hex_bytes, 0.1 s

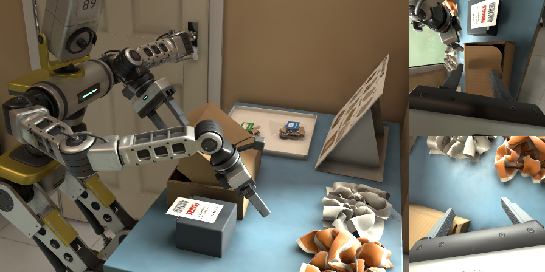R 131 631 1011, 56 82 11, 20 0 -98, 100. L -66 517 1157, 60 71 -37, -61 70 37, 56. Base. Camera 717, 0 42 91, 100 -1 0

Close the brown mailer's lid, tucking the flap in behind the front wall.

8008008008008008001727FC84585D8008008007D0800800800
